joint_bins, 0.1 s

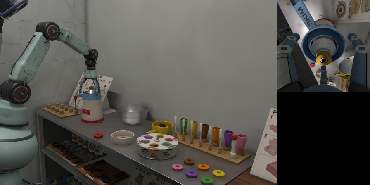R joints -9 18 92 -2 60 49, 486 73 198, 0 0 -100, 77 -64 0, 138, tips 0 -77 147, 67 39 147, -67 38 147. Torso joints 214. Base. Camera -517 -1433 567, 68 71 -20, 72 -69 1

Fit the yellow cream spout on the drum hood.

128 125 123 128 136 128 248 128 128 128 128 128 127 128 128 128 128 128 128 128
